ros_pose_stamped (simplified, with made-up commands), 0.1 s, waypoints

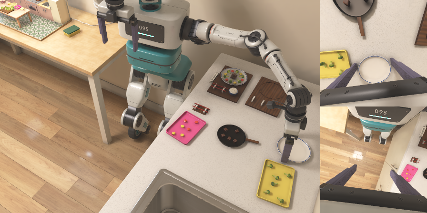R 373 4 278, 0 0 -100, 0 100 0, 128. L 402 734 17, 0 13 -99, -100 -5 0, 128. Base. Camera 1239 559 991, -63 -27 -73, -40 92 0
right_pose: {position: {x: 0.3727, y: 0.0042, z: 0.2778}, orientation: {x: 0.001, y: 1.000, z: 0.001, w: 0.000}}
right_gripper: {position: 0.1280}
left_pose: {position: {x: 0.4020, y: 0.7344, z: 0.0172}, orientation: {x: -0.722, y: 0.689, z: 0.046, w: 0.045}}
left_gripper: {position: 0.1280}
base: {forward: 0.0000, left: 0.0000, turn_left: 0.000}

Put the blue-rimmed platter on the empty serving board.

right_pose: {position: {x: 0.3731, y: 0.0046, z: 0.2779}, orientation: {x: 0.001, y: 1.000, z: 0.001, w: 0.000}}
left_pose: {position: {x: 0.4025, y: 0.7375, z: 0.0160}, orientation: {x: -0.721, y: 0.690, z: 0.048, w: 0.042}}
base: {forward: -0.0003, left: -0.0001, turn_left: 0.000}
